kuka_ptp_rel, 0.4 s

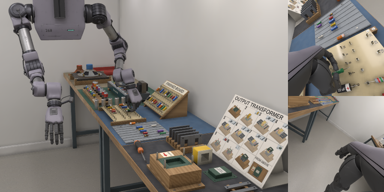R joints 26 -12 61 164 51 -172, 620 -38 901, 0 -1 -100, 100 0 0, 96, tips 15 -12 123, 26 105 124, 5 106 125, -16 106 122, -40 102 103. L joints -50 28 116 3 -51 44, 150 400 849, -30 -8 -95, -88 -37 31, 0, tips 15 -36 108, 22 -54 110, 5 -45 63, -12 -42 56, -28 -39 51. Torso joints 606. Base. Camera 2176 -24 1516, -94 23 -27, 24 97 1

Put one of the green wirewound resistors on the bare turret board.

R: PTP_REL {A1 -0.11, A2 0.00, A3 0.13, A4 0.01, A5 0.04, A6 -0.03}
L: PTP_REL {A1 -0.36, A2 -0.57, A3 -0.31, A4 -0.79, A5 0.84, A6 -1.08}
L: GRIP(0.1)
